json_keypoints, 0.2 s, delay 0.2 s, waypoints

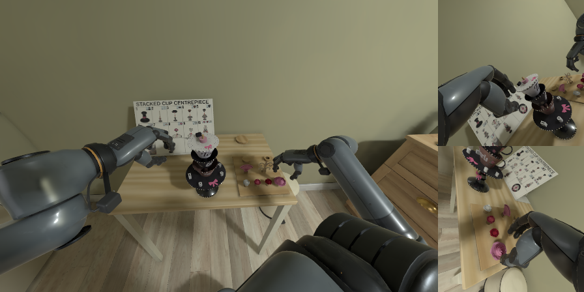R 309 -507 830, 5 1 -100, 97 25 5, 52, tips 16 13 124, 27 81 125, 6 81 124, -13 40 67. L 451 -93 1040, 29 -50 -82, -39 72 -58, 19, tips 17 -29 123, 25 -65 124, 6 -65 124, -13 -40 67. Base. Head -34 39. Camera 121 -48 1302, 65 -44 -62, -56 -83 0
{"right": {"points": [303.6, -508.7, 950.2, 274.6, -516.0, 828.6, 343.6, -497.8, 832.1], "thumb": [16.3, 12.9, 123.9], "index": [26.6, 80.8, 124.9], "middle": [5.6, 81.0, 124.5], "ring": [-13.1, 40.2, 66.8]}, "left": {"points": [415.8, -33.5, 1138.3, 443.1, -79.4, 1029.0, 458.4, -107.6, 1051.8], "thumb": [16.7, -29.2, 123.2], "index": [25.2, -64.9, 124.1], "middle": [5.6, -65.1, 124.4], "ring": [-13.1, -40.1, 66.6]}, "base": [0.0, 0.0, 0.000], "head": [-0.592, 0.673]}

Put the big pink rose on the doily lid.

{"right": {"points": [303.8, -508.2, 950.2, 274.8, -516.2, 828.6, 344.1, -497.6, 832.0], "thumb": [16.4, 12.6, 123.9], "index": [26.2, 80.1, 124.9], "middle": [5.6, 81.2, 124.5], "ring": [-13.3, 40.5, 65.8]}, "left": {"points": [416.5, -32.7, 1137.9, 443.4, -79.6, 1029.0, 458.6, -107.4, 1051.7], "thumb": [16.7, -29.1, 123.2], "index": [25.0, -65.0, 124.1], "ring": [-13.1, -40.1, 66.7]}, "base": [0.0, 0.0, 0.001]}
